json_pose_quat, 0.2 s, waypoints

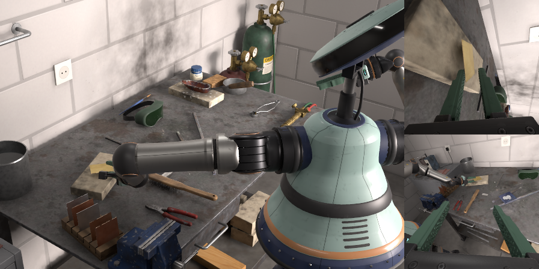R 390 -91 398, 17 91 -38, 90 -30 -32, 80. L 522 562 63, 85 34 -40, 41 3 91, 24. Camera -1057 577 1107, 85 -18 -50, -18 -98 3
{"right": {"position": [0.390, -0.091, 0.398], "rotation": [0.424, -0.723, -0.411, -0.359], "gripper": 0.080}, "left": {"position": [0.522, 0.562, 0.063], "rotation": [0.279, 0.513, 0.660, 0.473], "gripper": 0.024}}

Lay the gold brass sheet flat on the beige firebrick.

{"left": {"position": [0.506, 0.558, 0.063]}}
